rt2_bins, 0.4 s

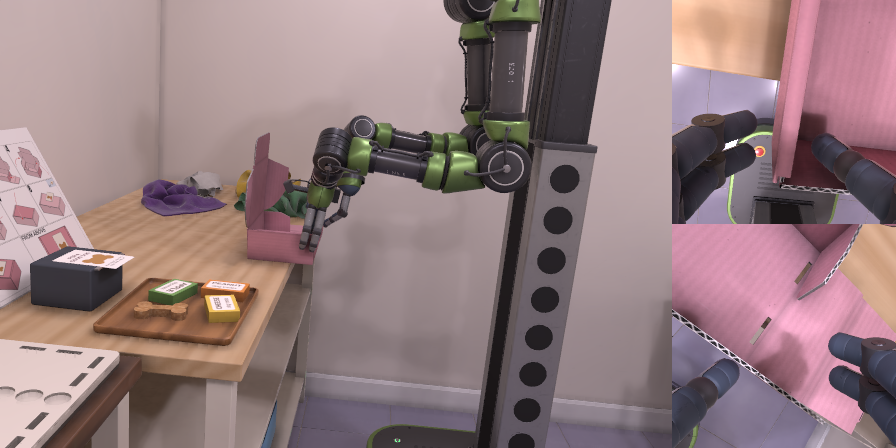R 422 -104 73, 56 -1 -83, 60 -68 42, 56, tips 0 -37 145, 12 36 146, -12 36 147. L 428 128 57, 17 -5 -98, 7 -100 6, 34, tips 0 26 145, 12 -25 146, -12 -25 147. Base. Camera 310 1495 414, 4 -97 -22, -99 -6 8

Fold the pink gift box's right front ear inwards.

0 125 122 129 128 128 130 141 128 128 128 128 128 128 128 128 128 153 94 158 118 108 116 197 128 124 127 128 131 127 128 131 127 128 128 128
